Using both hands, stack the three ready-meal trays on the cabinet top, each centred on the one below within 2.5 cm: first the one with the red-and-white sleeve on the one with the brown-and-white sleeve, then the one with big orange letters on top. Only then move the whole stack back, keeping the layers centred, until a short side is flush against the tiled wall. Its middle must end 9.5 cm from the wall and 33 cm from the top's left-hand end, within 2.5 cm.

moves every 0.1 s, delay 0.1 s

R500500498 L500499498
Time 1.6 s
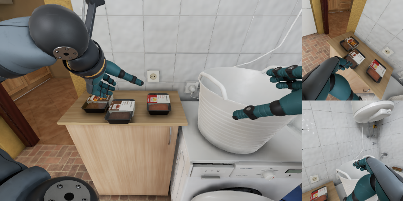C532 R549530303471553580573458554096t515488623i521606624m504606625r487607622l472604602e597543218 L480543338559564549579467448096t515512623i521394624m504394625r487393622l472396602e412525282

R500501498 L500501498
R500506498e500507500 L500506498e500506501
R500512498e500513500 L500512498e501513501
R500517498e500518501 L500517498e501518501
R500521498e500522500 L500521499e500520501
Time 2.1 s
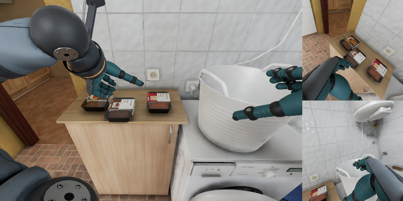C532 R549531303471553580573459554096t515488623i521606624m504606625r487607622l472604602e597543218 L480543337559564549579467448096t515512623i521394624m504394625r487393622l472396602e412525283

R499526498e501525500 L500525499e499523501
R500525498e501524500 L500525498e499523501
R500519499e500520500 L500520498e500520501
R500518498e500519501 L500517498e501519501
R500519498e500521500 L499519498e501519500
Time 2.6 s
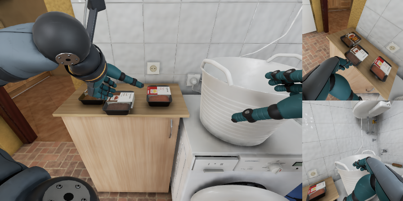C532 R549532303471553580573458554096t515488623i521606624m504606625r487607622l472604602e597544218 L480544338559564549579467447096t515512623i521394624m504394625r487393622l472396602e411526283

R500520498e500521500 L499520498e500520500
R500520498e500521500 L500520498e500520501
R500520498e500520500 L500519498e501520501
R500520499e500521500 L500520498e501520501
R500520499e500521501 L500520498e501520501
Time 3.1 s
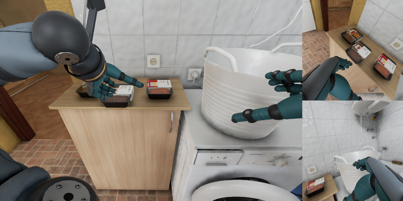C532 R549532303471553580573458554096t515488623i521606624m504606625r487607622l472604602e597543218 L480544337559564549579467448096t515512623i521394624m504394625r487393622l472396602e411525283

R500520498e500521501 L500520499e500520501
R500519498e500520500 L500519499e501519501
R500519498e500520500 L500518498e501519500
R500518498e500520501 L500517498e501519500
R500513498e499517501 L500514498e502517500
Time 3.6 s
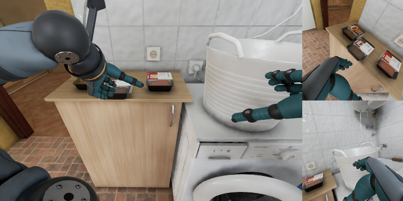C532 R549532303471553580573459554096t515488623i521606624m504606625r487607622l472604602e597543218 L480544338559564549579467448096t515512623i521394624m504394625r487393622l472396602e411525283

R499508499 L500508499e501511500
hold
R500500498 L499500498
hold
hold
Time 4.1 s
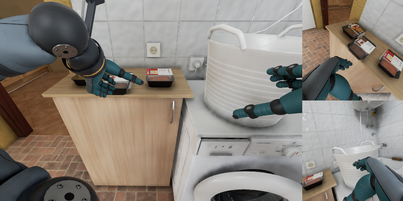C532 R549530303471553580573458554096t515488623i521606624m504606625r487607622l472604602e596543218 L480542338559564549579467448096t515512623i521394624m504394625r487393622l472396602e412525282

hold
Lt501500500i500499500
Lt524485503i501491496m500495499r500499500
Lt552455494i502480490m500483497r499490497l499497498
Lt559426475i505465475m500470490r498479491l496495496
Lt531410456i505468474m500462481r496475486l491488490
Lt495425457i504481482m501475486r496474481l489482483
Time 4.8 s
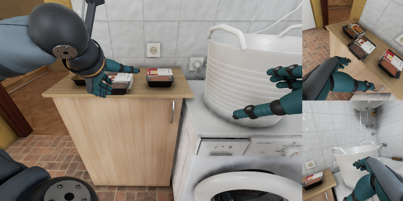C532 R549530303471553580573458554096t515488623i521606624m504606625r487607622l472604602e597543218 L480542338559564549579467448074t574459612i524370611m504371620r486378616l470394601e412525283

Lt480455473m501486489
Lt482481489i501496495m500493493r499490490l496491490
Lt492492494i500497496r499495495l498497496
Rt502501500i500501500 Lt494495497l499498497
Rt524515503i501509496m500505499r500501500 Li500497496r500499499
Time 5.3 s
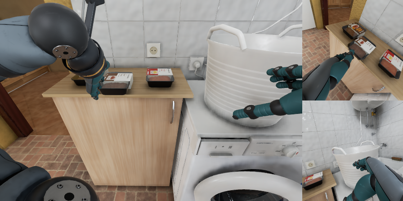C532 R549530303471553580573458554096t515488623i521606624m504606625r487607622l472604602e597543218 L480542338559564549579467448030t559399575i527360601m504348603r483356598l461380588e412525283

Rt552545494i502520490m500517497r499510496l499503498 Lt497499501
Rt558574475i505535475m500530490r498521491l496505496 Lt499500501
Rt531590456i505532474m500538481r496526486l491512490
Rt495575457i504519482m501529481r496526482l489518483 Lt499500500
Rt480545473m501515488
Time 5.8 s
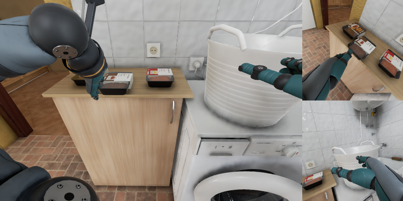C532 R549530303471553580573458554054t580571593i526638603m504643612r485630611l467610598e597543218 L480542338559564549579467448028t556396574i526360601m504347602r483355598l461379588e412525283

Rt483519490i501504495m500506493r498511489l496509490 Lt501500500
Rt491507497i500503496m500503497l498503496 Lt501500500
Rt493503500l499502497
R499502499499499501500t496503499i500503496
R497506500498498504500 Lt501500500
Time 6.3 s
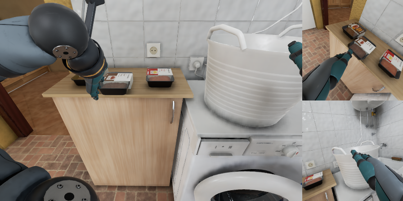C532 R549530303471553580573458554030t558602576i526640601m504654602r482645597l461620589e597543218 L480542338559564549579467448028t556396574i526360601m504347602r483355598l461379588e412525283

R494511502496497508500t500501499e500502501
R491515503493496511500e500499500 Lt499500500
R489520504490495515500e500503502 Lt497499500
R486523504488494519500t501500500e500506503 Lt496499500
R483525503487494523500t500500499e500505502 Lt496499500
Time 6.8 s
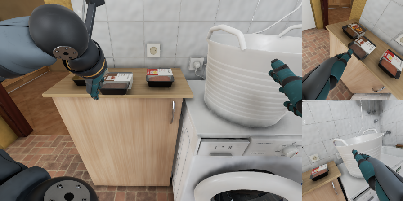C532 R543539305453555569575483564028t556604575i526640601m504654602r482645597l461621588e597545219 L480542338559564549579467448028t555396574i526360601m504347602r483355598l461379588e412525283

R481527501485494527500t500500499e500507502 Lt501500500
R479525500483495531500t497501500e500508503
R477523500481496535500t494502501e500508503
R477519500480498538500t496502501e500509503
R479514500478500540500t501500500e499511505
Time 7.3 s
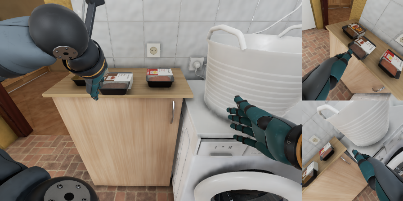C532 R532551306422539550563539567028t555604574i526640601m504654602r482645597l461621588e597548220 L480542338559564549579467448028t556396574i526359601m504347602r483355598l461379588e412525283

R481509501476503543500t501500500e500510503
R485505504475506545500t501500500e499508503
R491501508475508545500t501499500e498510504
R498498513474510546500e499512504
R505499517473512546500t499500500e499512503
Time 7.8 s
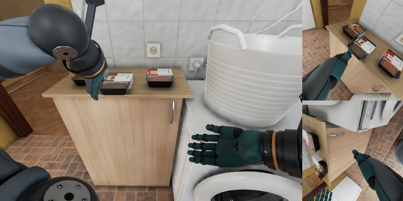C532 R522554309415488550505595531028t556604574i526641601m504654602r482645597l461621588e596554222 L480543337559564549579467448028t556396574i526359601m504347602r483355598l461379588e412525283

R512501521473514545500t498501500e498512504
R518504524473515544500e498510504
R523508525473516543500e498511503
R528513525473517541500t501500500e498510503
R530517524475517538500e498510502
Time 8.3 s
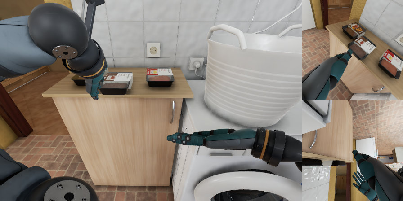C532 R532555323459465584428569493028t555604574i526641601m504654602r482645597l461621588e595560224 L480542337559564549579467448028t556396574i526359601m504347602r483355598l461379588e412525282

R531522521477517535500e498510502
R530525518479516531500t501500500e498508502
R528526514480515528500
R526525511482514525500
R523524508485513521500
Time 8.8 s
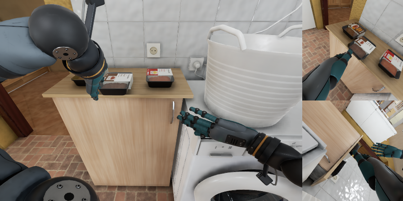C532 R552570336507499600400504507029t557603574i526641601m504654602r482645597l461621588e594565225 L480543337559564549579467448028t556396574i526359601m504347602r483355598l461379588e412526282

R519522505488511517500t498501500
R514517503491509513500
R510513501494506509500
R505508500496503506500t501500500
R502502499
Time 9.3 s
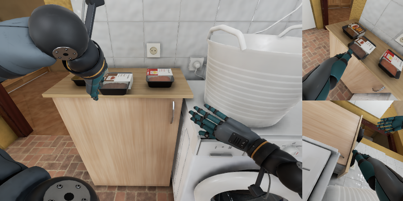C532 R561582339520522595405480525028t556604574i526641601m504654602r482645597l461621588e594568225 L480543337559564549579467448028t556396574i526359601m504347602r483355598l461379588e412526282

R501499498500501500500
Rt499500500
hold
R499499499
hold
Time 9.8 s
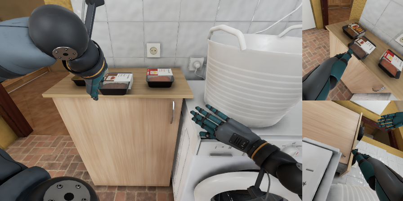C532 R562582339521523595406479526029t558603574i526641601m504654602r482645597l461621588e594568225 L480543337559564549579467448028t556396574i526359601m504347602r483355598l461379588e412526282

Rt497501500
Rt500501500 L503501498499501499500
Rt501500500 L508503498497501496500
Rt501500500 L513505498495502492500e502501506
L518507496492503489500e502503508
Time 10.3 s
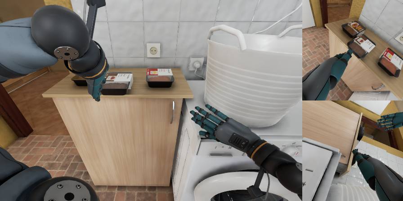C532 R561582339521523595406479526028t556604574i526641601m504654602r482645597l461621588e594568225 L481543337561564547577464448028t556396574i526359601m504347602r483355598l461379588e412526284

Rt501499500 L524508495490504485500e502504510
L530508493487504482500e503505513
Rt499500500 L533508491483504479500e504507516
Rl499503497 L537506490479503475500e504509517
L540502488476502472500e505511519
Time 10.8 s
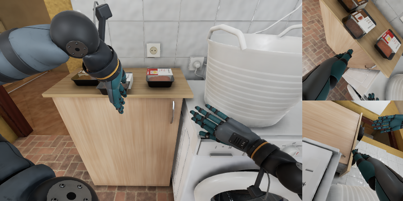C532 R561582339521523595406479526029t556603574i526641600m504654602r482645597l460621587e594568225 L499548334584547526554427458028t556396574i526359601m504347602r483355598l461379588e414529291

L541498487472500470500e506513520
L541493489467498469500e506515521
Rl500499501 L539487493463496467500e508516521
L536482498459493467500e509520522
L532479507454490467500e510524523
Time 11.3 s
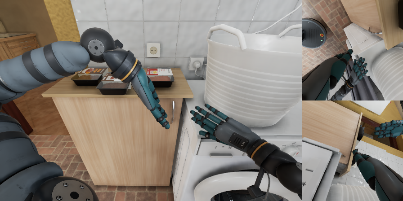C532 R561582339521523595406479526028t555604574i526641600m504654602r482645597l460623585e594567225 L522542329599501516499401516028t556396574i526359601m504347602r483355598l461379588e418537302

L527477518450488467500e511526522
L519474530450486467500e511526519
L508466542455484465500e510525515
L495457552462482464500e509523513
L484455558466481464500
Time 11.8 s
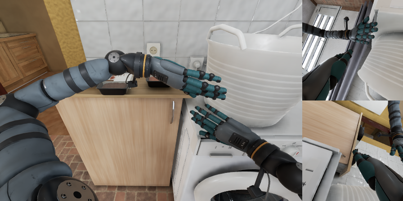C532 R561582339521523595406479526028t555604574i526641600m504654602r482645597l460623585e593567225 L532528344582473550443461572028t556396574i526359601m504347602r483355597l461379588e422547310

L476461561467480465500
L470471563467480467500
L466481562467481468500
L466491558467482470500
L468503553467483472500
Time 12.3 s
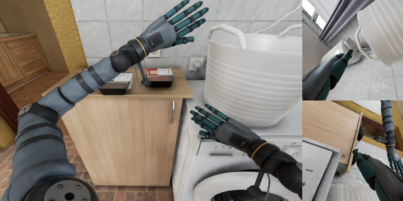C532 R561582339521523595406479526028t555604574i526641600m504654602r482645597l460623585e594567225 L515510384533486593425556535028t556396574i526359601m504347602r483355597l461379588e429558317

L472513546467484475500
L478522538466486478500e520505512
L485528529466488480500e520502511
L491531520467490483500e520501510
L498534511468492486500e519499509
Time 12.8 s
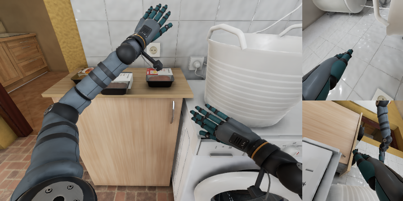C532 R561582339521523595406479526028t555604574i526641600m504654602r482645597l460623585e594567224 L502524406512540591457584468028t556396574i526359601m504347602r483355597l461379588e439560323

L503534504470493489500e520497509
L507535498471493493500e520497508
L509536493472494496500e521495508
L509534489474495499500e518495506
Ri500503496 L508530486477496501500e515493505
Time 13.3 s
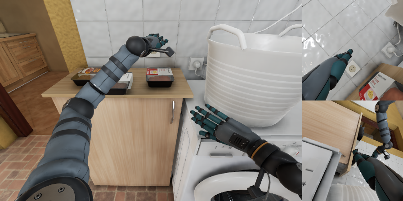C532 R561582339521523595406479526028t555604574i526641600m504654602r482645597l460623585e593567224 L504544407512579560476561425028t556396574i526359601m504347602r483355597l461379588e447559326

L506525485480496502500e515493505
L505520484482497502500e514494505
Re499500502 L504515484484497503500e513493503
L503511485487498503500e511493502
L502508487490498502500e510496502
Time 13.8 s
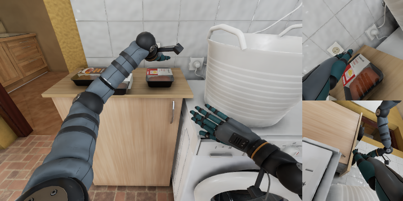C532 R561582339521523595406479526028t555604574i526641600m504654602r482645597l460623585e593567224 L507559398506596526480527406028t556396574i526359601m504347602r483355597l461379588e454555328

L501505490493499502500e507496501
L501503493495500501500
L500501495
hold
hold
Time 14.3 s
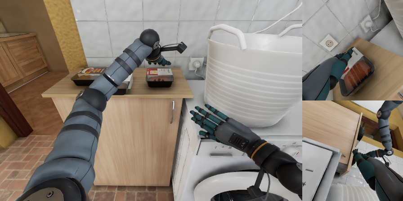C532 R561582339521523595406479526028t555604574i526641600m504654602r482645597l460623585e593567224 L508562393503599514481514403028t556396574i526359601m504347602r483355597l461379588e456553328

hold
hold
hold
L500498497
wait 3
L500509498
L500520498500499501500
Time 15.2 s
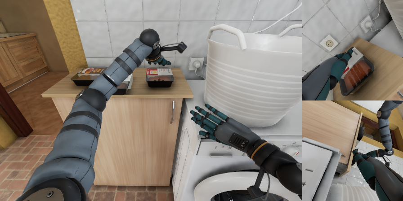C532 R561582339521523595406479526028t555604574i526641600m504654602r482645597l460623585e593567224 L508562393503599514481514403028t556396574i526359601m504347602r483355597l461379588e455554328

L499527498
L499529498
L499526498
L499523498m501500500
L499520500
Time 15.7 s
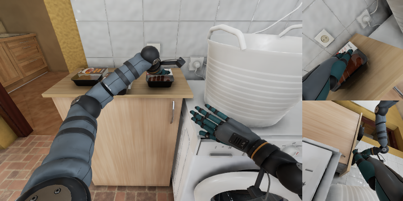C532 R561582339521523595406479526028t555604574i526641600m504654602r482645597l460623585e594567225 L508573393503599516482517403031t556396574i526356597m504344598r483354596l461379588e451558328

Li501501500
Li501502502m501505506
L499514500i501502502m501505507
Lm501506508r499504505
L500513498i501503502m501507509l499498497
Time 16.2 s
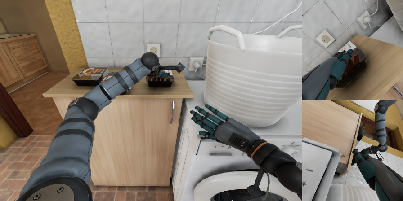C532 R561582340521523595406479526029t555604574i526641600m504654602r482645597l460623585e593568226 L508575394504598521482521404033t556396574i526354594m504342596r483352594l461379587e449560328

L505513491i501503502m501508509r499505506
L511512482i502503502m501508510r500506507l499498496
L520511471i503503501m502509511l500498496
L526511463m503510511r501507509l500498496
L529511460i504502500m503511513r501508509l500498495e517501504
